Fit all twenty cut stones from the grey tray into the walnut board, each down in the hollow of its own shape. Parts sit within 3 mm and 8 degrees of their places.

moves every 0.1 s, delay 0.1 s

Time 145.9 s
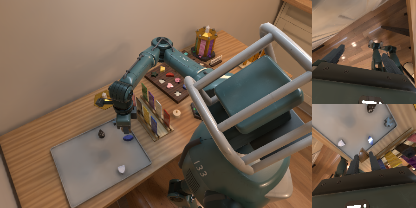C551 R473692375499600500493500600029e506648440 L473675237501600500510500599110e530624189

R535484549500480500500
R535488550501480500500
R536492551501480499500
R536495551501480499500
R537497551501480499500
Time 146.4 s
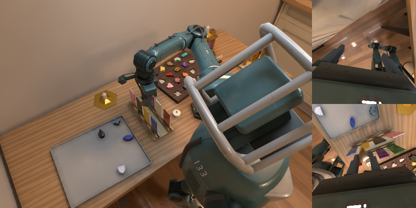C551 R492684403500600500456500590029e540644454 L473675237501600500510500599110e530624189

R536498550501480499500
R536499551500480500500e571498485
R536500552500480500500
R536502551501479500500
R536503551501479499500
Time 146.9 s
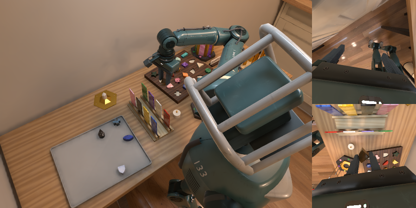C551 R511683431500600499426500567029e581642450 L473675237501600500510500599110e530625189

R535505550501480499500e537503478
R536507551501480500500e529505479
R535509551501479500500e524505482
R535511550501479500500
R534516550501479500500
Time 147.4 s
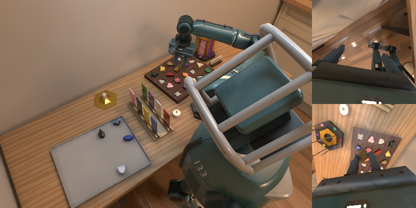C551 R530687459500600499406500534029e601643438 L473675237501600500510500599110e530625189

R533521548501480500500
R531528546501480499500e503504498
R528534542501480499500e500507501
R522542535501479500500e497509503 Le500501500
R516548526501480500500e495510504
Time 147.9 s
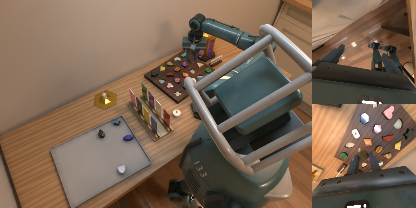C551 R547702484500600499400500497029e605645435 L473675237501600500510500599110e530625189

R508543515501484500500
R502531506501489500500
R499516501501494500500
hold
R500500500
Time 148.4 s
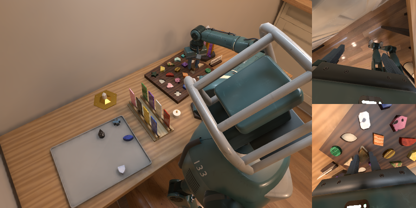C551 R551718489500600500403500476029e603649436 L473675237501600500510500599110e530625189

hold
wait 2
R500505500
R500509499
R500510499500499500500
R500508500
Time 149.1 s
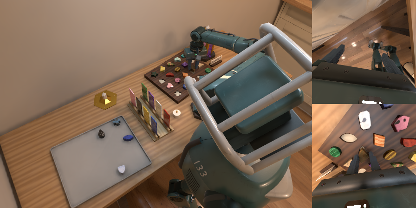C551 R551720489500600500403500476029e603649436 L473675237501600500510500599110e530625189

R500507500
R500506500500500500510
R500503500500500500507
hold
hold
